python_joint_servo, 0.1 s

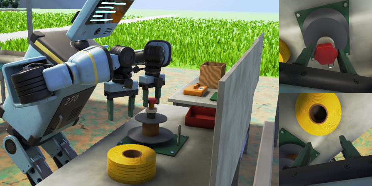R joints 137 52 -86 113 -75 101 -83, 457 -245 996, 0 0 -100, -57 -82 0, 68. L joints 133 17 -85 98 102 -96 -121, 467 23 974, 0 0 -100, 39 92 0, 58. Torso joints 342. Base. Camera 945 -1221 1361, -38 89 -25, 92 40 3
right.servo_j([2.387, 0.914, -1.494, 1.974, -1.305, 1.770, -1.445])
right.gripper.move(0.068)
left.servo_j([2.324, 0.297, -1.491, 1.708, 1.783, -1.679, -2.116])
left.gripper.move(0.058)
torso.move(0.342)
base.move(0.000, 0.000, 0.000)

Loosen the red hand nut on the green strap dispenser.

right.servo_j([2.386, 0.915, -1.494, 1.974, -1.305, 1.770, -1.446])
left.servo_j([2.312, 0.296, -1.477, 1.707, 1.774, -1.691, -2.254])
left.gripper.move(0.020)
